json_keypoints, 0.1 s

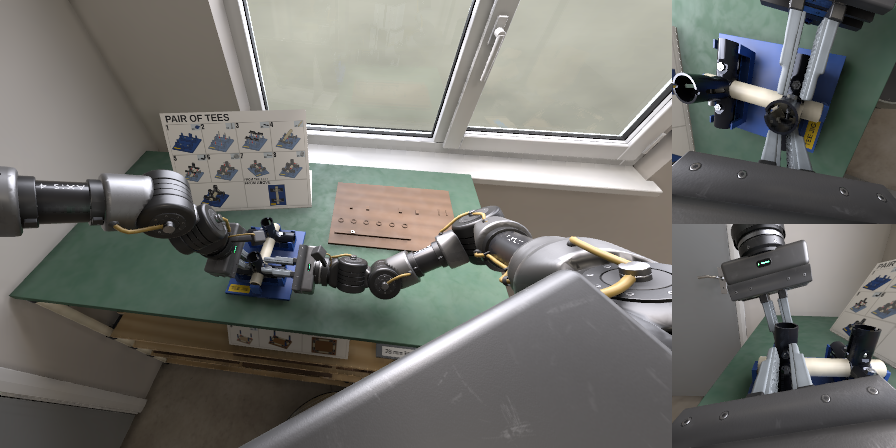R 496 -24 82, 53 85 0, 82 -51 26, 15. L 527 24 83, 17 -21 -96, -82 52 -26, 8. Base. Camera 120 -33 656, 57 -27 -77, -43 -90 0
{"right": {"points": [432.6, -125.9, 81.9, 481.8, -15.2, 77.4, 510.8, -33.3, 86.4]}, "left": {"points": [506.0, 49.1, 198.9, 515.2, 31.4, 79.7, 538.4, 16.8, 87.1]}, "base": [0.0, 0.0, 0.000]}

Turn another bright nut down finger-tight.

{"right": {"points": [432.6, -124.7, 82.0, 484.8, -15.9, 76.2, 507.8, -30.2, 87.4]}, "left": {"points": [506.0, 49.2, 198.8, 518.4, 29.3, 80.7, 535.0, 18.8, 86.0]}}
